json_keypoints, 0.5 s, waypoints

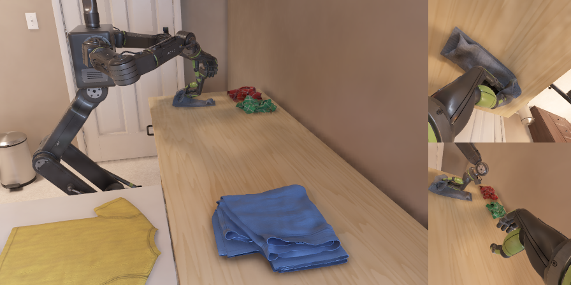R 476 -232 1031, 12 13 -98, 69 71 18, 43, tips 15 18 124, 21 76 125, 4 76 125, -12 76 122, -28 78 109. L 430 162 844, -89 27 -36, -35 10 93, 2, tips 15 -34 125, 21 -52 126, 3 -51 126, -13 -48 122, -28 -49 110. Base. Camera 227 -1776 1423, 17 90 -41, 98 -19 -2
{"right": {"points": [461.8, -247.6, 1148.6, 454.6, -254.4, 1025.0, 497.6, -210.0, 1036.0], "thumb": [15.1, 17.9, 124.3], "index": [21.0, 75.6, 124.9], "middle": [4.3, 75.7, 124.8], "ring": [-12.4, 75.9, 121.8], "little": [-27.8, 78.2, 109.4]}, "left": {"points": [537.1, 130.0, 887.7, 426.1, 163.3, 854.7, 433.9, 161.1, 833.8], "thumb": [14.8, -34.0, 125.1], "index": [21.2, -51.8, 126.0], "middle": [3.2, -51.1, 125.9], "ring": [-13.0, -47.7, 121.5], "little": [-28.0, -48.8, 109.6]}, "base": [0.0, 0.0, 0.000]}

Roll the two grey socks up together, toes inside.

{"right": {"points": [461.8, -247.5, 1148.6, 454.7, -254.3, 1025.0, 497.7, -209.9, 1036.0], "thumb": [15.2, 17.8, 124.1], "index": [21.0, 76.3, 124.7], "middle": [4.3, 76.5, 124.8], "ring": [-12.5, 75.6, 121.6], "little": [-27.8, 78.3, 109.4]}, "left": {"points": [535.9, 134.0, 894.6, 430.5, 159.2, 842.2, 440.5, 157.3, 825.0], "thumb": [20.2, -74.1, 105.0], "index": [18.7, -28.4, 114.2], "middle": [5.1, -39.6, 120.0], "ring": [-12.8, -47.1, 121.2], "little": [-27.9, -49.6, 109.6]}, "base": [-0.1, 0.1, 0.000]}
